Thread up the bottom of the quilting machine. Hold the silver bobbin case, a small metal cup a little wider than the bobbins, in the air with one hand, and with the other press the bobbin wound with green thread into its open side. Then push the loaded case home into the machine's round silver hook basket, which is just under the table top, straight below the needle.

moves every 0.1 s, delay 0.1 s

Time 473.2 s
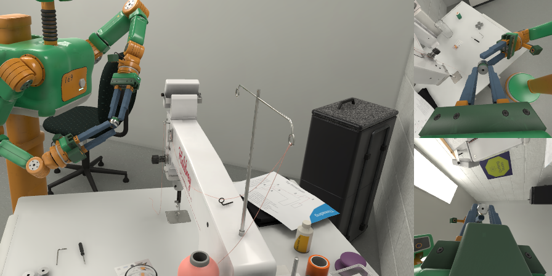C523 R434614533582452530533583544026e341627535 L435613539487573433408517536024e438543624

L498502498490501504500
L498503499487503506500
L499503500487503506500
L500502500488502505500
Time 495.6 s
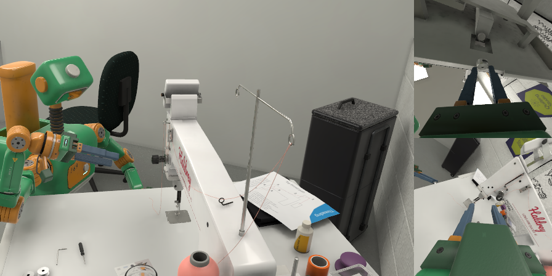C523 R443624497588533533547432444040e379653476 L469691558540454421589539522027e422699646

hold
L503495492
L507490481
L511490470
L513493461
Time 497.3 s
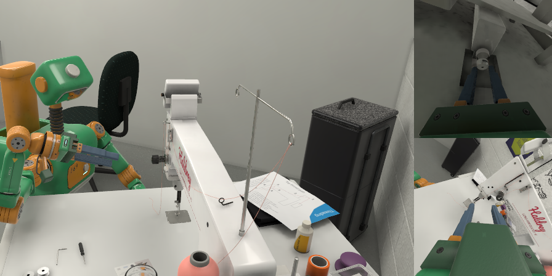C523 R443624496588533533547432444040e379653476 L484681518540454421589539522027e435698608

hold
hold
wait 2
L500499499
L501498498
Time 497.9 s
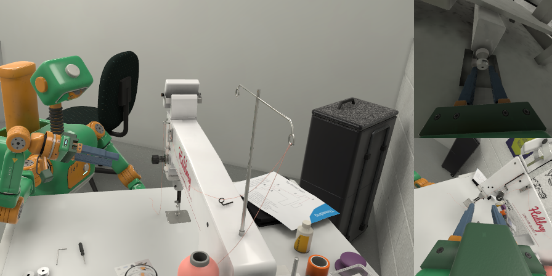C523 R443624497588533533547432444040e379653476 L484681518540454421589539522027e435698608

L501498497
L502498496
L502497496
L502497496
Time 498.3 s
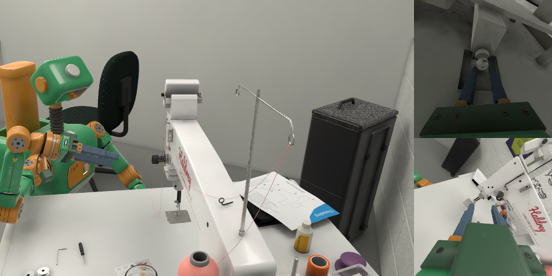C523 R443624496588533533547432444040e379653476 L485680516539454421589539522027e435697606

L501497496
L501498496
L502499496
L501498496
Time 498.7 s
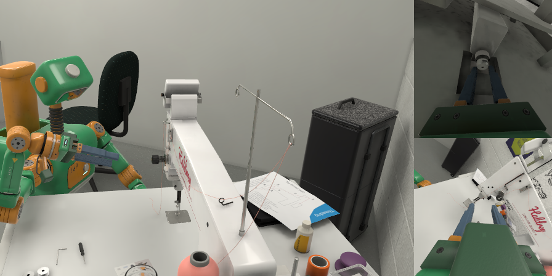C523 R443624496588533533547432444040e378653476 L486679513540454421589539522027e436696604

L501498496
L501499496
L500500497
hold
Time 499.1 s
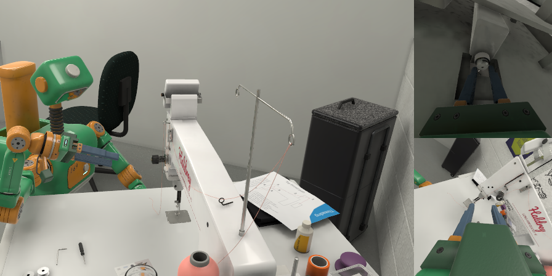C523 R443624496588533533547432444040e379653476 L487679511539454421589539522027e436694601

hold
L500499500
L500499498
L500499497
R500500500 L501499495
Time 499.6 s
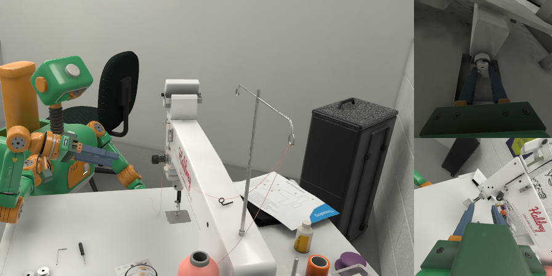C523 R442624497588533533547432444040e379653476 L487679511540454421589539522027e436694600

L501499494
L501499493
hold
L502499493
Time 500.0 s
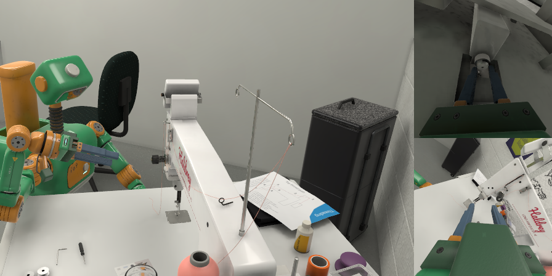C523 R442623497588533533547431444040e379653476 L487679511539453421589539521027e436693598

hold
hold
L501499495
L500499498
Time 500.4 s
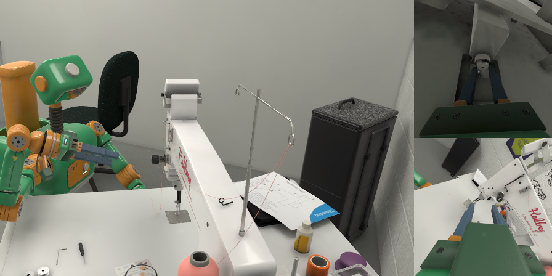C523 R442623497588533533547431444040e379653476 L487679511539453421590539521027e436693598

L500499501
L499499502
L499499502
L499499503
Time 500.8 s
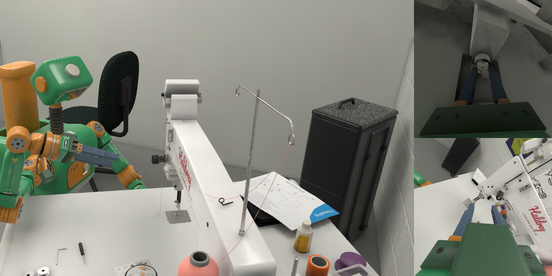C523 R443624496588533533547432444040e379653476 L487679511540454421589539522027e436694600

hold
hold
L499499503500500499510
L499499503500500499507
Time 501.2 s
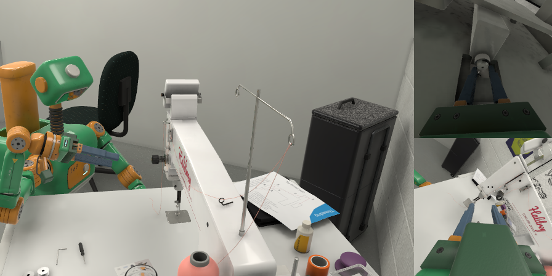C523 R443624496588533533547432444040e379653476 L487679511540454421589539522027e436694600

hold
R499500500
hold
hold
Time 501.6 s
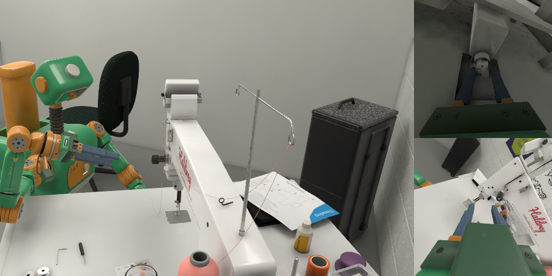C523 R443624497588533533547432444040e379653476 L487679511539454420590539522034e436694600

hold
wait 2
L500499501
hold
hold
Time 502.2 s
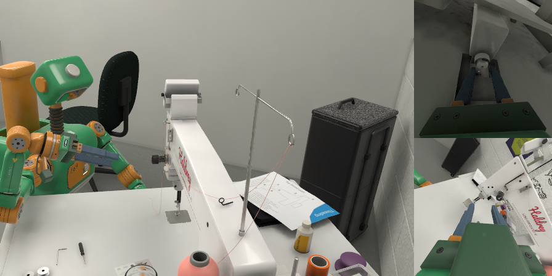C523 R443624496588533533547432444040e379653476 L487679511539454420590538522034e436694600

L499499500
hold
L499499501
L497501505
L494506511500500501500
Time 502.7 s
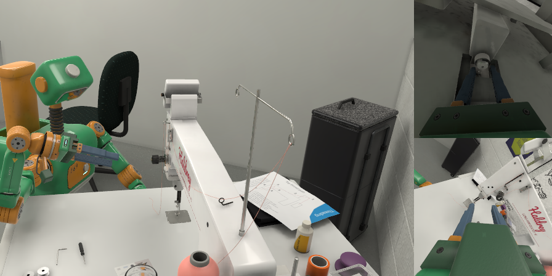C523 R443624496588533533547432444040e379653476 L487679511539454420590538522034e436694600

L491512519
L488516525
L487515530
L487512533
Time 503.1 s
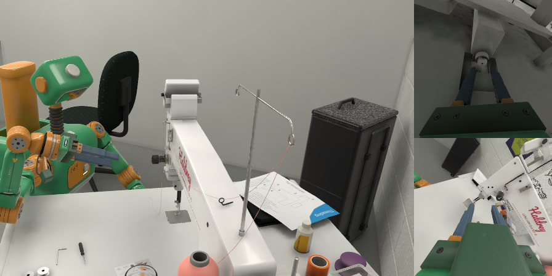C523 R443624496588533533547432444040e379653476 L484683518540455420589539522034e434699608

L487508535
L487504536
L489501533
L492500527
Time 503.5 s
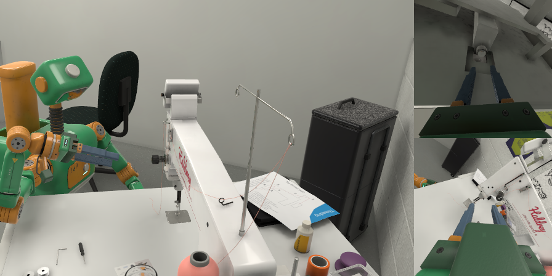C523 R443624497588533534547432444040e379653476 L478687532540455420589539523034e430703623

L494500519
L497500511
L499499506499500500500
L499499502
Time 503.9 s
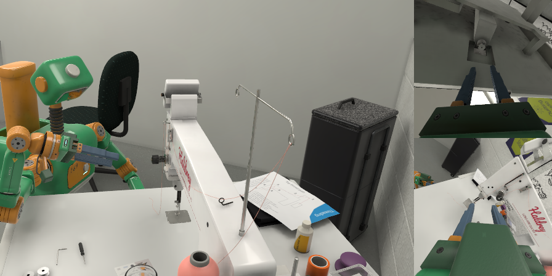C523 R443624497588533533547432444040e379653476 L476688540540455420589539522034e427702631

hold
hold
hold
hold
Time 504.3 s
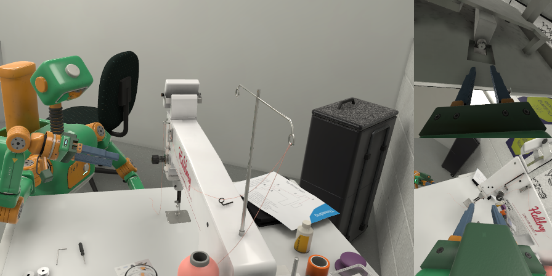C523 R443624496588533533547432444040e379653476 L476688541540454420589540522034e427702631

hold
hold
hold
hold
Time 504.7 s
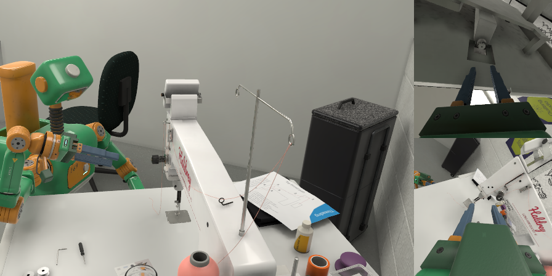C523 R443624496588533533547432444040e379653476 L476688541540454420589540522034e427702631

done
